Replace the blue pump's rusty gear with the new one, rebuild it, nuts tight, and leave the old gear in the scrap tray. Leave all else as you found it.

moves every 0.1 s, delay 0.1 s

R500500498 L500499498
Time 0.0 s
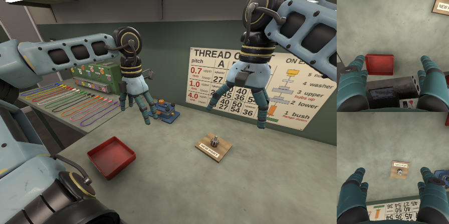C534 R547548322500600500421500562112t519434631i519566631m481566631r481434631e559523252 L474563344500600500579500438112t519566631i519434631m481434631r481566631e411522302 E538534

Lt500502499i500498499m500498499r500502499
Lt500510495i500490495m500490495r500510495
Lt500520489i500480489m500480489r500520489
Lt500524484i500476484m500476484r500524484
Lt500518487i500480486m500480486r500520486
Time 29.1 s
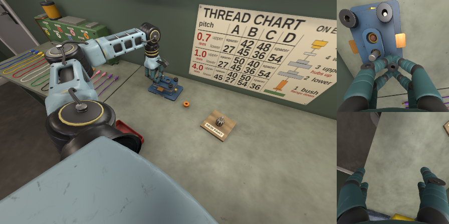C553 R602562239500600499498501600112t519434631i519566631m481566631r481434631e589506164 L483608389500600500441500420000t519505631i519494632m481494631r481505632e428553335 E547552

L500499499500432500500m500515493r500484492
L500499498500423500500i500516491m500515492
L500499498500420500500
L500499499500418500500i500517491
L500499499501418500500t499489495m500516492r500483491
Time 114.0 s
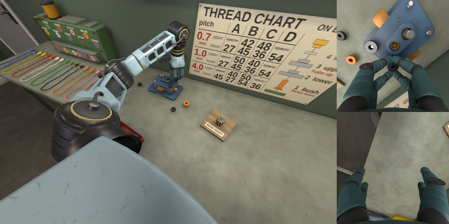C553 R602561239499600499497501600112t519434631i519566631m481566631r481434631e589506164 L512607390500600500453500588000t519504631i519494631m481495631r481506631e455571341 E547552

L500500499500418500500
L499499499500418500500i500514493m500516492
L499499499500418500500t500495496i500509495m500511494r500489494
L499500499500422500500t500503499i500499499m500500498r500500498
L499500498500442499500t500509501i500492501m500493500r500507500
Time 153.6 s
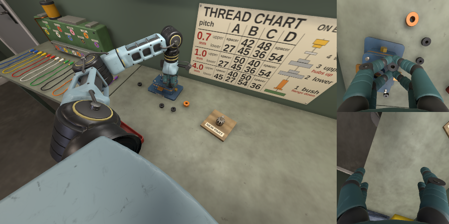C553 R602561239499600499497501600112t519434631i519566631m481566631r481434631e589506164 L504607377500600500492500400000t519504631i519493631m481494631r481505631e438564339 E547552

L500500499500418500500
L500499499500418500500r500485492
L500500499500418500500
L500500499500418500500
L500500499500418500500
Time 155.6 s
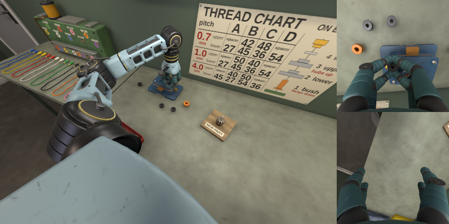C553 R602561239499600499497501600112t519434631i519566631m481566631r481434631e589506164 L504607377500600500406500533000t519504631i519493631m481494631r481505631e440569338 E547552

L500500498500442500500t499508500i500495500m500494500r500507500
L499500498500466500500t500508500i500494500m500494500r500508500
L499499499r500508501
Lr500507501
Lr500503500
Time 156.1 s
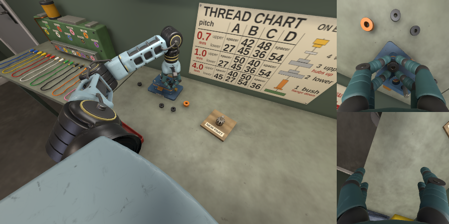C553 R602561239499600499497501600112t519434631i519566631m481566631r481434631e589506164 L504607377500600500402500483009t519513631i519488631m481488631r481513631e440570338 E547552

L500499499r500501500
L500499499500504500500r500499500
L500497499500525500500
L499495499500549500500
L499495499500568500500
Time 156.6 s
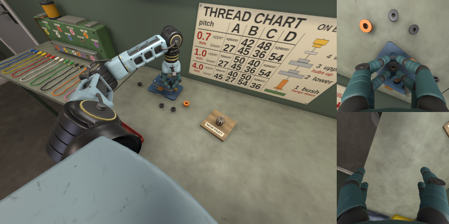C553 R602561239499600499497501600112t519434631i519566631m481566631r481434631e589506164 L504606377500600500400500503010t519513631i519487631m481487631r481514631e440570338 E547552

L499496499500577500500
L500498500500580500500r500499500
L502499503500582499500
L501501501500582500500
L499499499500582500500
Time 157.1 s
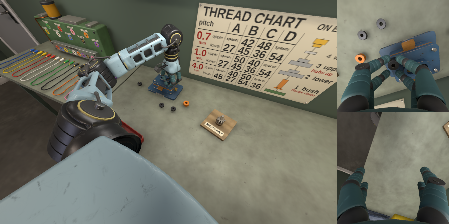C553 R602561239499600499497501600112t519434631i519566631m481566631r481434631e589506164 L504606377500600500445500583010t519513631i519487631m481487631r481514631e440568339 E547552

L498498497501582500500
L499499497500582500500
L500500499500582500500
L500500500500581500500
L500500500500581500500
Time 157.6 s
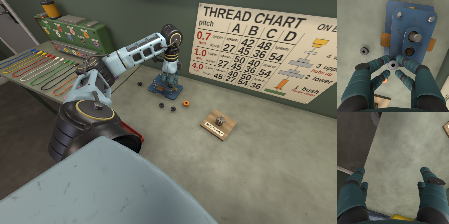C553 R602561239499600499497501600112t519434631i519566631m481566631r481434631e589506164 L504606377500600500550500587010t519513631i519487631m481487631r481513631e440566339 E547552

L499499499500581500500
L499499499500582500500
L499499499500582499500
L500499499500582499500
L500499499500582500500
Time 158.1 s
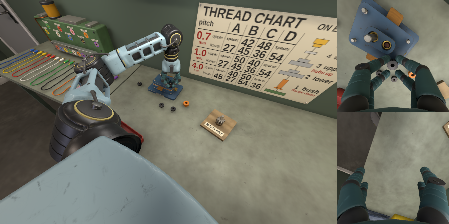C553 R602561239499600499497501600112t519434631i519566631m481566631r481434631e589506164 L504606377500600500599500483010t519513631i519487631m481487631r481513631e439565339 E547552

L500499499500582500500
L500499499500582500500
L499499499500582500500
L499500499500582500500
L499500499500581499500
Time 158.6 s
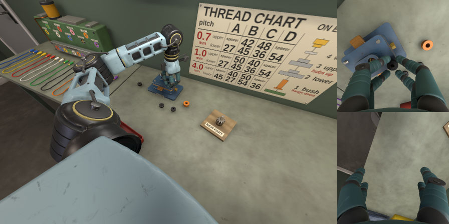C553 R602561239499600499497501600112t519434631i519566631m481566631r481434631e589506164 L504606377500600500528500404010t519513631i519487631m481487631r481513631e439564339 E547552

L500501499500581499500t500495500i500504500m500504500r500495500
L500502499500582500500
L500503499500578500500t500495500m500504500r500495500
L499502499500557500500t500495500i500504500m500504500r500495500
L500501499500533500500t500495500i500504500m500504500r500495499
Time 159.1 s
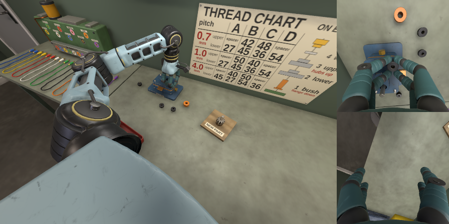C553 R602561239499600499497501600112t519434631i519566631m481566631r481434631e589506164 L504607377500600500431500428000t519507631i519491631m481491631r481509632e438563339 E547552

Li500504500m500498500r500500499
L500500498t500498499i500503499m500503499r500495498
Lt500493496i500510495m500509496r500488495
Lt500490495i500515493m500514494r500483493
L500500499500496500500t500492497i500511495m500511496r500487495
L500499499500476500500t500492497i500513494m500512495r500487494
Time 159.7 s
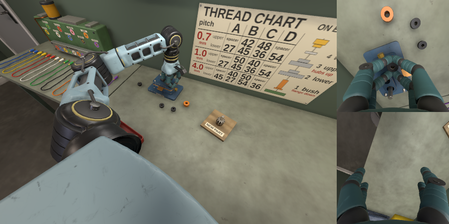C553 R602561239499600499497501600112t519434631i519566631m481566631r481434631e589506164 L504607377500600500423500436000t519505631i519493631m481493630r481505631e438563339 E547552

L500499498500452500500t500491496i500514493m500514494r500485493
L500499498500432500500t500490495i500515493m500515493r500485492
L500499498500423500500i500516492m500516492r500484492
L500499499500420500500
L500499499500419500500
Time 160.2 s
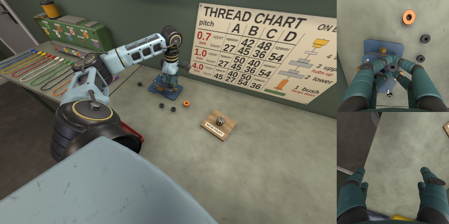C553 R602561239499600499497501600112t519434631i519566631m481566631r481434631e589506164 L504607376500600500473500404000t519504631i519494631m481493631r481504631e438563339 E547552

L500499499501418500500
L500499499501418500500
L500499499501418500500
L500499499500418500500
L500499499500418500500
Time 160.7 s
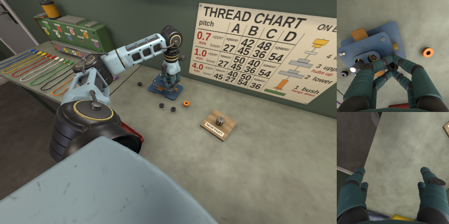C553 R602561239499600499497501600112t519434631i519566631m481566631r481434631e589506164 L504607377500600500581500441000t519505631i519494631m481493631r481504631e439564339 E547552

L500499498500418500500
L499499498500418500500
L499499498500418500500
L499499498500418500500
L500499498500418500500
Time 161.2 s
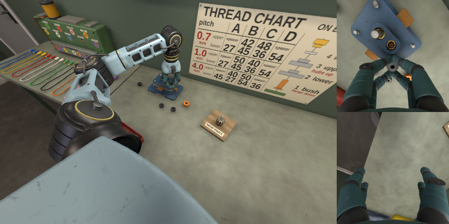C553 R602561239499600499497501600112t519434631i519566631m481566631r481434631e589506164 L504607377500600500589500546000t519505631i519494631m481493631r481504631e439565339 E547552

L500499498500418500500
L500499498500418500500
L500499498500419500500
L500499498500419500500
L500499498500418500500
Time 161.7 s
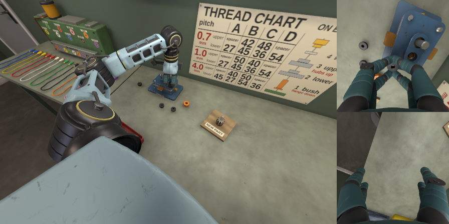C553 R602561239499600499497501600112t519434631i519566631m481566631r481434631e589506164 L504607377500600500498500600000t519503630i519496630m481493631r481504631e439567339 E547552

L500499498500418500500
L500499499500418500500
L500499499500418500500i500513493
L500499499500418500500t499495497i500508495m500511494r500490494e505509499
L500499498500422500500t499503499i500499499m500501498r500501498
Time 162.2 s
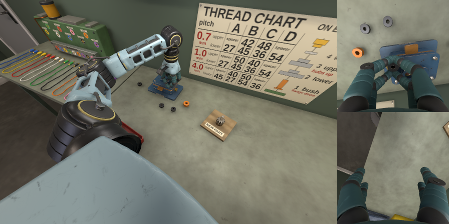C553 R602561239499600499497501600112t519434631i519566631m481566631r481434631e589506164 L504607377500600500410500543000t519504630i519496630m481493631r481504631e440568338 E547552

L500499498500443500500t499509501i500492501m500494500r500508500
L499499498500467500500i500491502r500508501
Lt500507501i500492502m500495501r500509501
Lr500507501
Lt500501500i500498500
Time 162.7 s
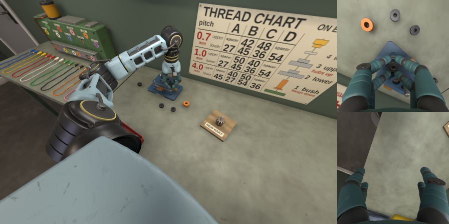C553 R602561239499600499497501600112t519434631i519566631m481566631r481434631e589506164 L504607376500600500401500483009t518513631i519488631m481488631r481513631e440570338 E547552

Lr500501500
L500499500500504500500r500498500
L500497499500524500500
L500495499500548500500
L499495499500568500500
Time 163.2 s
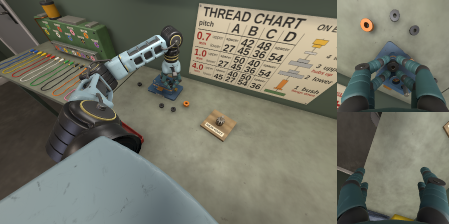C553 R602561239499600499497501600112t519434631i519566631m481566631r481434631e589506164 L504606376500600500400500495011t518513631i519487631m481487631r481513631e440570338 E547552

L499496499500577500500
L500498499500580500500
L500499499500581500500
L500499499500582500500
L499499499500582500500
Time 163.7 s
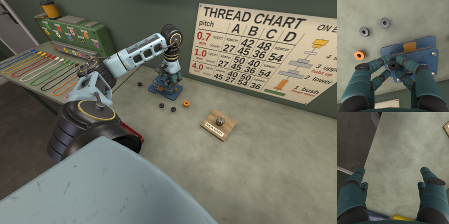C553 R602561239499600499497501600112t519434631i519566631m481566631r481434631e589506164 L504605377500600500445500583011t518513631i519487631m481487631r481513631e440567339 E547552

L499499499500582500500
L499500499500582500500
L500500499500582500500
L500499499500581500500
L500499499501581500500
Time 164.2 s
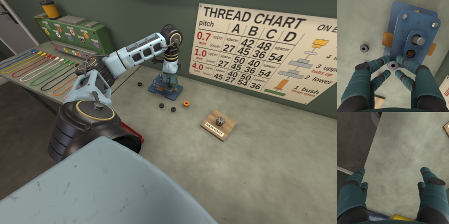C553 R602561239499600499497501600112t519434631i519566631m481566631r481434631e589506164 L504606377500600500540500591011t518513631i519487631m481487631r481513631e439566339 E547552

L499499499501581500500
L499499499500582500500
L499499499500582500500
L500499499500582500500
L500500498500582500500
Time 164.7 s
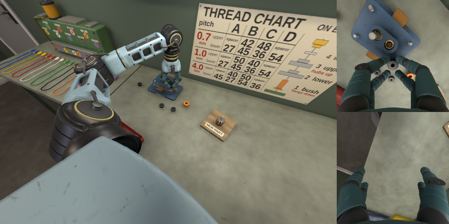C553 R602561239499600499497501600112t519434631i519566631m481566631r481434631e589506164 L504605377500600500600500494010t518513631i519487631m481487631r481513631e439565339 E547552

L500499498500582500500
L500499499500582500500
L500499499500582500500
L499500499500581500500
L499500499500581500500
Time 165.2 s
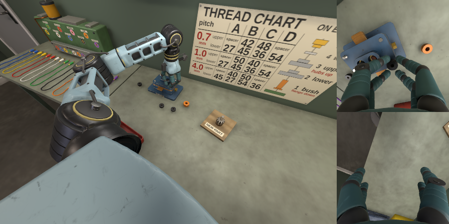C553 R602561239499600499497501600112t519434631i519566631m481566631r481434631e589506164 L504605377500600500549500413010t518513631i519487631m481487631r481513631e439564339 E547552

L499501499500581500500t500495500i500504500m500505500r500495500
L499502499500582500500
L500503499500578500500t500495500i500504500m500505500r500495500
L500502499500557500500t500495500i500505500m500499500r500494500
L500501499500533500500t500495500m500498500
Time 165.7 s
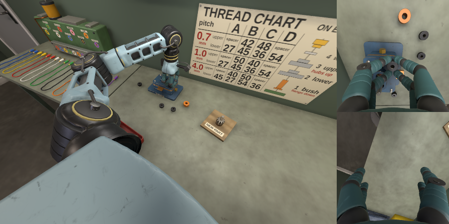C553 R602561239499600499497501600112t519434631i519566631m481566631r481434631e589506164 L504606377500600500437500423001t518508631i519491631m481493631r481508631e438563339 E547552

Li500505500r500499499
L500500499500505500500t500497498i500505498m500506498r500494497
Lt500493496i500511494m500513495r500488494
Lt500489494i500517491m500518492r500482491
hold
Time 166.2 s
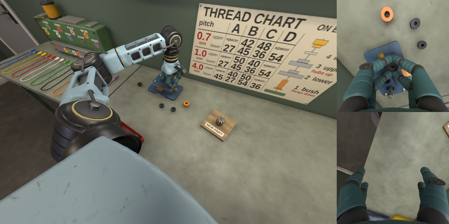C553 R602561239499600499497501600112t519434631i519566631m481566631r481434631e589506164 L504607377500600500423500437000t519505631i519494631m481494630r481505631e438563339 E547552

L500499498500496500500
L500499498500475500500
L500499498500451500500
L500499498500432500500
L500499498500423500500
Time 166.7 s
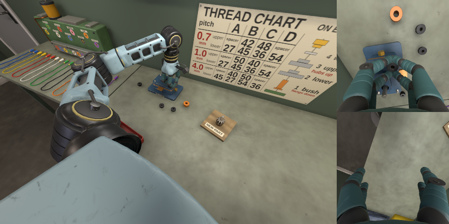C553 R602561239499600499497501600112t519434631i519566631m481566631r481434631e589506164 L504607376500600500445500417000t519505631i519494631m481493630r481505631e438563339 E547552

L500499498500420500500
L500499499500419500500
L500499499500418500500
L500499499500418500500
L500499498500418500500
